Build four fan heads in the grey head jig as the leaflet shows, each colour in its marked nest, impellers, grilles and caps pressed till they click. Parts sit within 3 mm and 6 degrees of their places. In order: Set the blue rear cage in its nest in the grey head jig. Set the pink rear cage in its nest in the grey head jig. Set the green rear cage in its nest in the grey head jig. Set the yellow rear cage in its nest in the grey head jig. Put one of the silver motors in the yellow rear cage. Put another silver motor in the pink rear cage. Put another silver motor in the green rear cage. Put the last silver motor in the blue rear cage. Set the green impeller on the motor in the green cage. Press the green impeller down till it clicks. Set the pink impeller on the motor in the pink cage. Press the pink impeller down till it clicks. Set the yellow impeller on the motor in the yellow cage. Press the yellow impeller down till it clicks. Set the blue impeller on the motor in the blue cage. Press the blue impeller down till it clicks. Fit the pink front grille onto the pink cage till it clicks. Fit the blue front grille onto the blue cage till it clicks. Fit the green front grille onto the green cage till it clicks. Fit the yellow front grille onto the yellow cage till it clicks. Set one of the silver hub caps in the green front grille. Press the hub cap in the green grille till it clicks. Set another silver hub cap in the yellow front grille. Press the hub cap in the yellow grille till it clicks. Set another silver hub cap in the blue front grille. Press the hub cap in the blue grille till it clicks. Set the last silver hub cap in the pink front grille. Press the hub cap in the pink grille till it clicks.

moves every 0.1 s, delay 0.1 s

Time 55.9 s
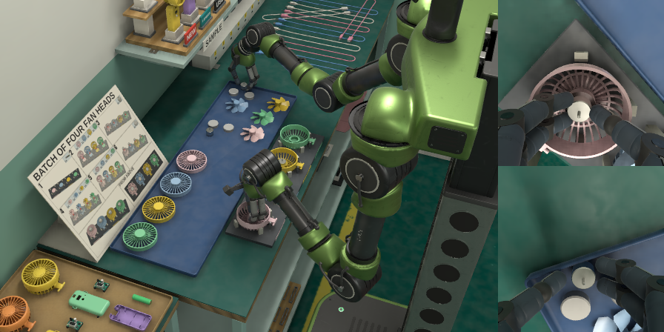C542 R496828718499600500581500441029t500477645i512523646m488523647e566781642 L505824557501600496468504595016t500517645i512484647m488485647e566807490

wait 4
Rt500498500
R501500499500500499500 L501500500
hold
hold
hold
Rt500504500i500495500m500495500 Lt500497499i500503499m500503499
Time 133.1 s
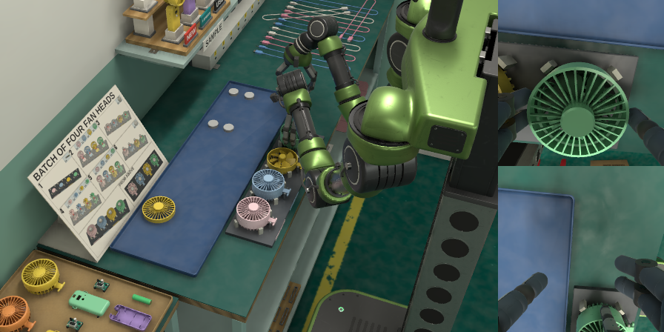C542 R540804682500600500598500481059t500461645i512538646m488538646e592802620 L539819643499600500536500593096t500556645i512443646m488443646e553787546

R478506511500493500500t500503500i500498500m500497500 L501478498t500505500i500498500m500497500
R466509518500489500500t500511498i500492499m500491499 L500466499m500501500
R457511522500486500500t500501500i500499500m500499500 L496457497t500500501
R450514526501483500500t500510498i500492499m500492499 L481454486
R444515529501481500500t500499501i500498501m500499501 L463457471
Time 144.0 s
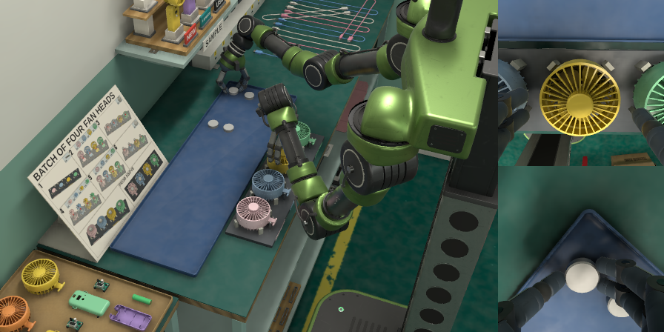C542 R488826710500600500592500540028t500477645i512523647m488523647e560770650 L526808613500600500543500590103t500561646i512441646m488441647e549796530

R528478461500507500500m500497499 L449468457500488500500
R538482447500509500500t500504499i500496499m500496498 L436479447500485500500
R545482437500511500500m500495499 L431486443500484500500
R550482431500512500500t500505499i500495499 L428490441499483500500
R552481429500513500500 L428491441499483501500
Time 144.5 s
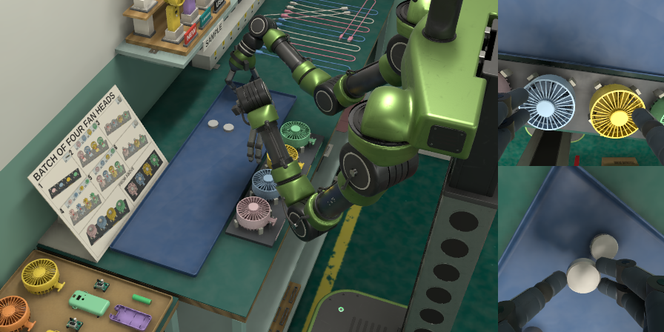C542 R500818694500600501595500531028t500478645i512523646m488523647e572789634 L505798597501600501528499596103t500561646i512441646m488441647e540796524

R552481429499513500500i500496499 L428491441499483501500
R552481429499513499500 L428491441499483501500
R552481429499513499500 L428491441500483500500
R551482429499512499500 L430492443500484500500
R552486429499513499500 L439493450500486501500
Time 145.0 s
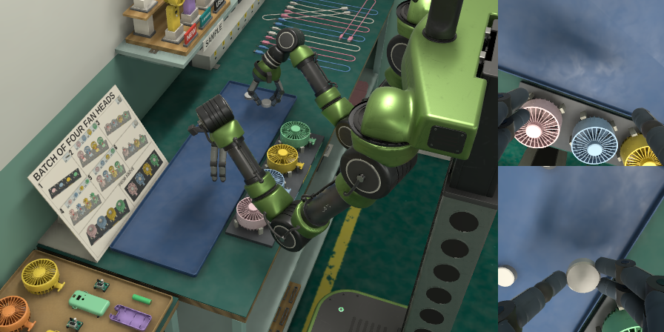C542 R519811667499600501599501514028t500478645i512522646m488523647e588802613 L477795574501600500505500600103t500561646i512441646m488441647e528794516

R550491431499512499500 L452494460499489501500
R544498440499511499500 L470496474499493501500
R535503453499509500500
R523504470
hold
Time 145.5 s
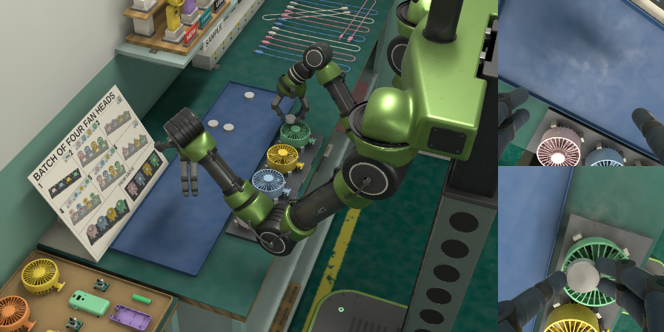C542 R536809644499600501600501499028t500478645i512522646m488523647e604807596 L462793562501600500493500600103t500561646i512441646m488441647e522792513

hold
hold
R501500499500500499500
R501500499
L501499499
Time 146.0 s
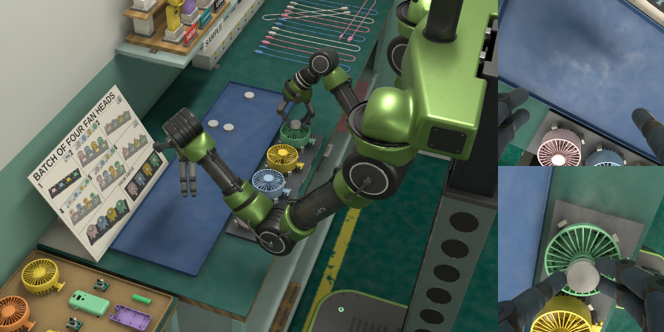C542 R538810642500600500600500498028t500478645i512522646m488523647e605807595 L462793562500600500493500600103t500561646i512441646m488441647e522792513

hold
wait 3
R501501500
hold
hold
hold
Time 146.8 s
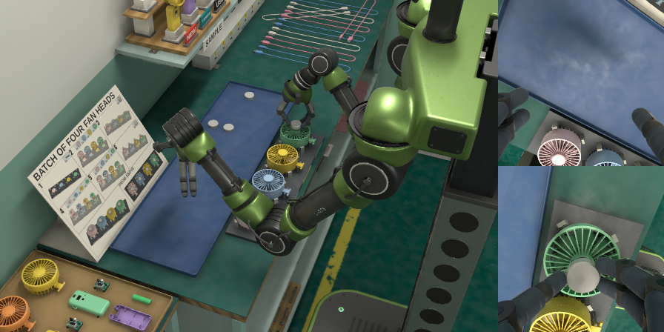C542 R538810642500600500600500498028t500478645i512522646m488523647e605807594 L462793562500600500493500600103t500561646i512441646m488441647e522792513

hold
R500502500
R500504500
R500507500
R500508500
R501508500
R501508499
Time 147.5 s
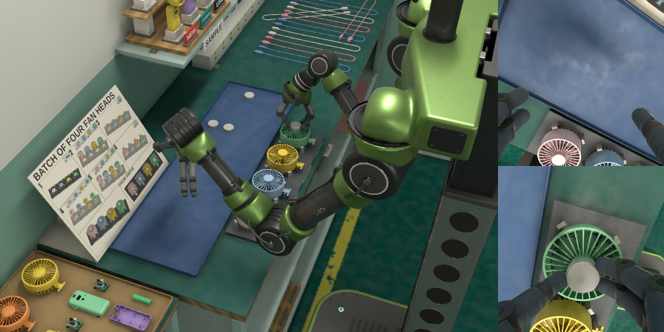C542 R538812642500600500600500498028t500478645i512522646m488523647e606807593 L462793562500600500493500600103t500561646i512441646m488441647e522792513

hold
hold
hold
hold
Rt500504499i500497499m500497499
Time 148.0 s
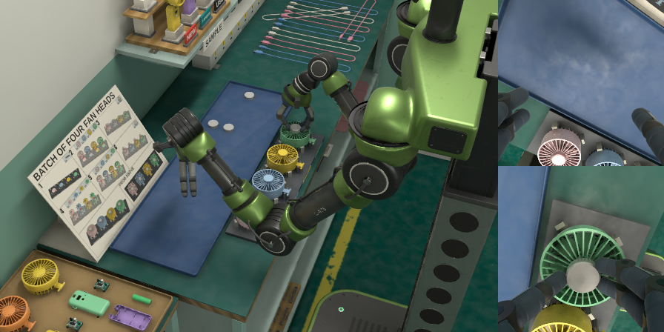C542 R538814642500600500600500498028t500478645i512522646m488523647e607807593 L462793562500600500493500600103t500561646i512441646m488441647e522792513

Rt500501500i500499500m500499500
R501499500t500499500i500501500m500501500
Rt500498500i500502500m500502500
R500498500t500497500i500504500m500504500
R500497499t500496500i500505500m500505500
R500492499t500495500
R500488499
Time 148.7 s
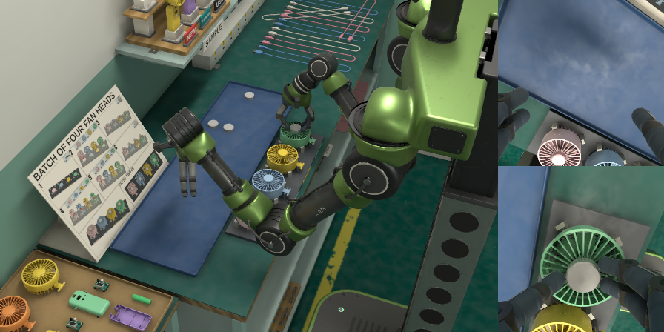C542 R538814642500600500600500498037t500473646i512527646m488528647e607807593 L462793562500600500493500600103t500561646i512441646m488441647e522792513

R494487500
R488489500
R483495500
R481502499
R486508500500500501500
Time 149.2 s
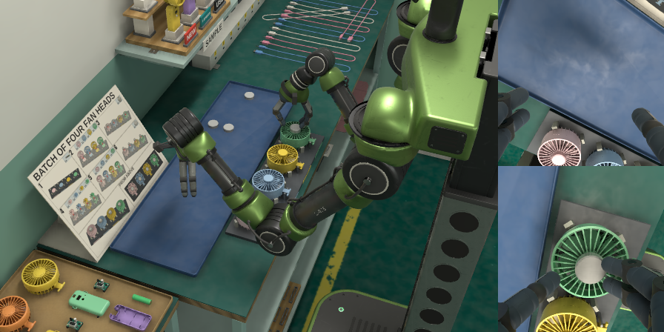C542 R534810642500600500600500498041t500470646i512529646m488529647e603807597 L462793562500600500493500600103t500561646i512441646m488441647e522792513

R492512499
R498512500
R499514500m500498500
R499514500
R499513500i500499501m500497501
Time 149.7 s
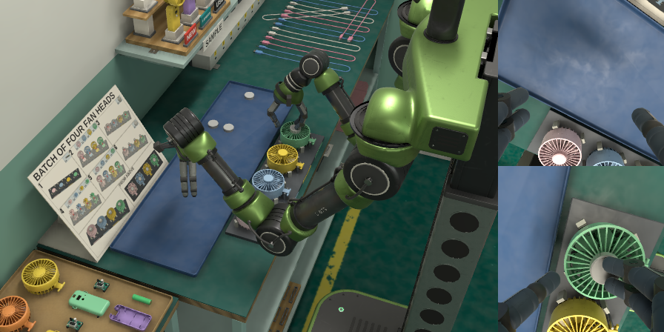C542 R532812642500600500600500498042t500470646i512529646m488531646e602807597 L462793562500600500493500600103t500561646i512441646m488441647e522791513

hold
Rm500496502
Ri500498502
Rm500495502
R500511500
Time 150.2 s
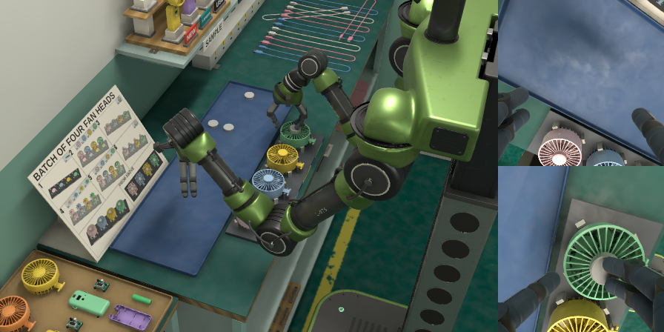C542 R532812642502600501600498498042t500470646i512529646m488531646e602807597 L462793561500600500493500600103t500561646i512441646m488441647e522791513

R500506500i500498502m500495502
R500500500m500495502
R498494504i500498502m500495502
R495489512m500494501
R485490533500499502500
R476494554500498501500i500500499m500500499
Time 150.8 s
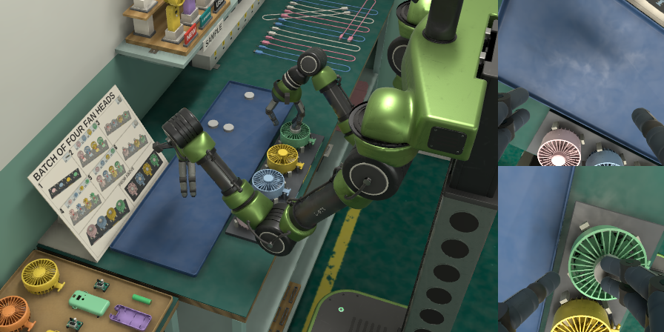C542 R530810645501600500600499498039t500470646i512527648m488525648e599806600 L462793562500600500493500600103t500561646i512441646m488441647e522792513

R468502571500497501500i500501499m500503499
R464509579500497501500
R463513581500496501500
R463515582
R462516581501496501500
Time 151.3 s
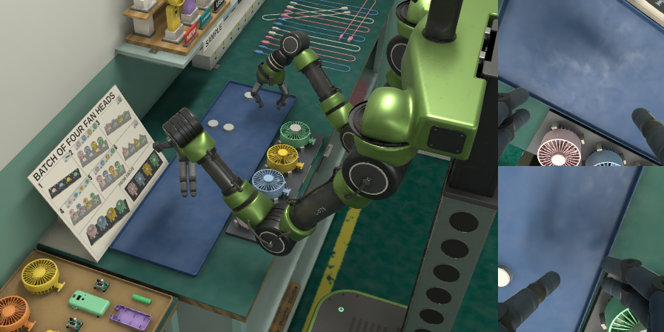C542 R517813671500600499600500502040t500470646i512528647m488528647e586802615 L462793562500600500493500600103t500561646i512441646m488441647e522792513

R463516580
R467514570502497501500
R473511558
R481508543
R487505529501499501500
